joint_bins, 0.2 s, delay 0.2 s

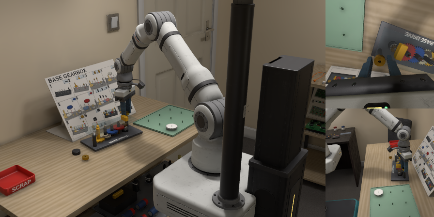R joints 20 49 82 0 49 145, 652 -215 848, 0 0 -100, -26 97 0, 35. Torso joints 480. Base. Camera -466 941 1511, 57 -73 -37, -79 -61 0

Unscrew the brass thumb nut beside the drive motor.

128 128 128 128 128 129 0 128 128 128 128
